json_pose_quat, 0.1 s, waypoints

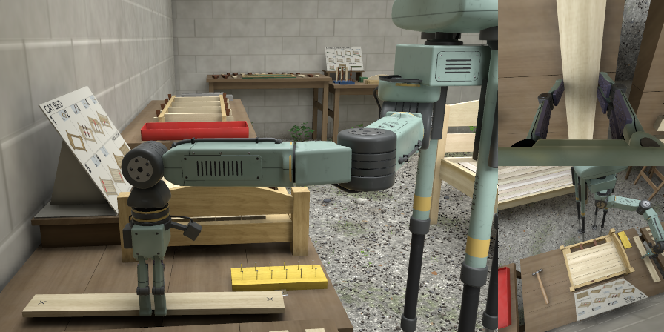R 777 269 39, 0 0 -100, 6 100 0, 56. Base. Camera 670 1048 489, -8 -96 -26, -100 8 -1
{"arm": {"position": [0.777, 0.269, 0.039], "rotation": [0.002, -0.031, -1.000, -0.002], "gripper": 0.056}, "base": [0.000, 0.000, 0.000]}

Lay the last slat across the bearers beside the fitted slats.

{"arm": {"position": [0.763, 0.270, 0.097], "rotation": [0.002, -0.037, -0.999, 0.001], "gripper": 0.045}}
